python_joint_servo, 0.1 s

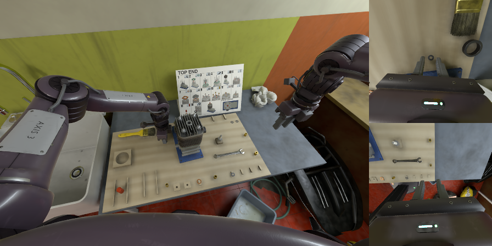R joints 131 57 -137 99 -76 19 109, 481 -361 1053, 0 0 -100, 30 -95 0, 30. L joints 87 19 -124 74 -56 7 62, 530 134 824, 0 0 -100, 100 7 0, 29. Torso joints 789. Base. Head 3 52. Camera 132 3 1493, 61 3 -79, 5 -100 0
right.servo_j([2.283, 0.994, -2.384, 1.730, -1.321, 0.328, 1.894])
right.gripper.move(0.030)
left.servo_j([1.526, 0.332, -2.162, 1.284, -0.976, 0.116, 1.077])
left.gripper.move(0.029)
torso.move(0.789)
base.move(0.000, 0.000, 0.000)
head.move(0.052, 0.908)

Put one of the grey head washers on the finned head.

right.servo_j([2.282, 0.993, -2.384, 1.729, -1.321, 0.329, 1.893])
left.servo_j([1.515, 0.323, -2.164, 1.266, -0.970, 0.117, 1.070])
head.move(0.051, 0.908)
